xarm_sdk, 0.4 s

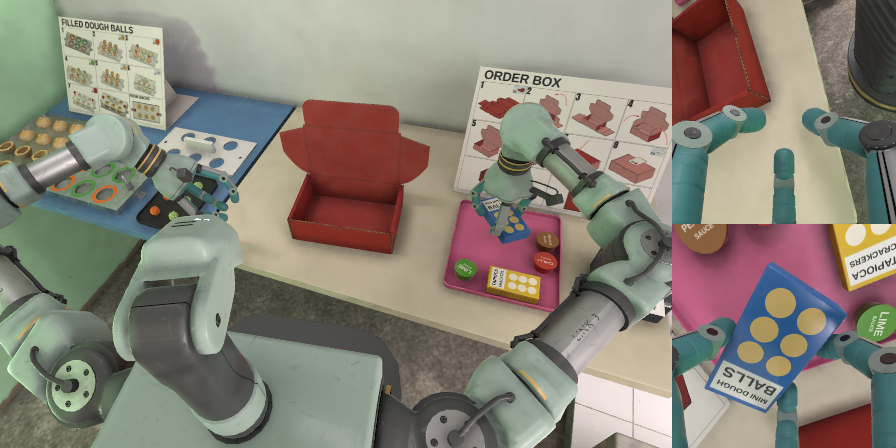R 556 -319 893, 0 0 -100, -47 88 0, 60, tips 0 -49 147, 25 20 145, -27 19 144. L 444 237 974, 7 -66 -75, -100 -4 -5, 34, tips 0 25 147, 22 -12 146, -22 -12 146. Base. Camera -82 -161 1593, 62 19 -76, 20 -98 -8
right.set_servo_cartesian([556.2, -319.1, 893.1, -179.9, 0.2, -151.8])
right.set_gripper_position(360)
right.move_thumb(0.0, -49.1, 147.0)
right.move_index(24.5, 20.1, 145.1)
right.move_middle(-27.4, 19.3, 144.4)
left.set_servo_cartesian([443.6, 236.8, 973.7, -176.1, -41.0, -90.1])
left.set_gripper_position(203)
left.move_thumb(0.0, 25.1, 146.9)
left.move_index(21.5, -12.4, 146.4)
left.move_middle(-21.5, -12.4, 146.4)
base.move(0.0, 0.0, 0.0)

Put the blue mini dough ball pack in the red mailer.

right.set_servo_cartesian([559.1, -194.4, 920.7, -179.8, 0.0, -160.7])
right.set_gripper_position(270)
right.move_thumb(0.0, -32.6, 144.7)
right.move_index(18.1, 8.2, 142.0)
right.move_middle(-21.8, 12.1, 143.3)
left.set_servo_cartesian([444.0, 237.4, 973.4, -176.1, -41.1, -90.1])
left.set_gripper_position(206)
left.move_thumb(0.0, 25.3, 146.9)
left.move_index(22.1, -12.3, 146.8)
left.move_middle(-22.1, -12.2, 146.8)
base.move(0.0, -0.1, 0.0)
